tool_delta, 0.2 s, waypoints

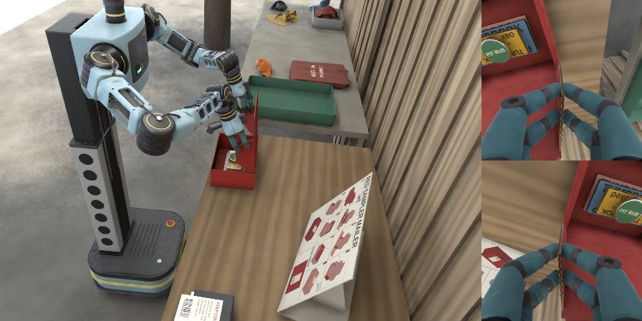R 50 784 1063, 39 92 -2, -15 8 98, 0, tips 19 -7 130, 19 5 130, -19 7 130, -19 -6 130. L 70 784 1325, 39 92 -4, 31 -9 95, 0, tips 19 6 130, 19 -6 130, -19 -8 130, -19 5 130. Base. Camera 1770, 4 62 78, 100 -6 0

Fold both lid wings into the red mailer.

R512519502500489530501t499523486i500468476m500469478r500532475 L512482502499490470500t500476485i500533475m500532477r500468476 B500500500
